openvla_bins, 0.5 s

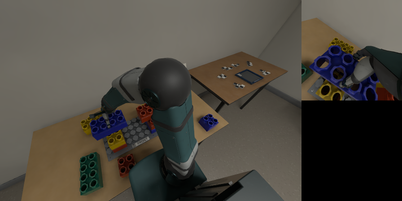R -272 126 683, -9 84 53, -50 -50 70, 83, tips 15 -2 125, 21 96 126, 4 97 126. Base. Camera 856, 0 -66 -75

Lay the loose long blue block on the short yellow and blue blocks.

126 143 144 129 127 130 182 128 128 128 128 128 128 128 128 128 128 128 128
